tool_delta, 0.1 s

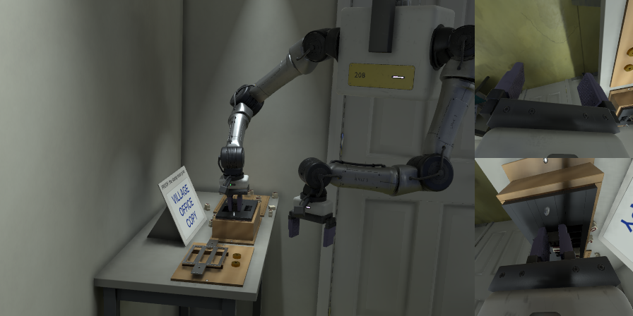R 10 513 1753, 8 99 11, -99 7 15, 19. L 212 474 1352, 0 100 0, -79 0 62, 94. Base. Camera 612, 1 19 98, 100 -3 0

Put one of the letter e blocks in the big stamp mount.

R502501502500501500481 L500500500 B500500500
